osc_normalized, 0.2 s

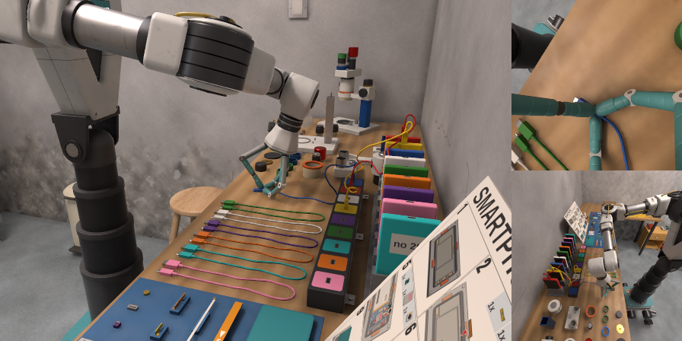R 393 124 -18, -33 -3 -94, 94 8 -33, 5, tips 0 -9 164, 6 2 167, -10 4 166. Base. Camera 611 -766 409, -23 90 -36, 97 25 -1

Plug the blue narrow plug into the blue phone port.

[0.001, 0.001, 0.016, 0.000, 0.000, 0.000, 1.00, 0.000, 0.000, 0.000, 0.000, 0.000, 0.000, 0.000, 0.000, 0.000, 0.000, 0.000, 0.000]
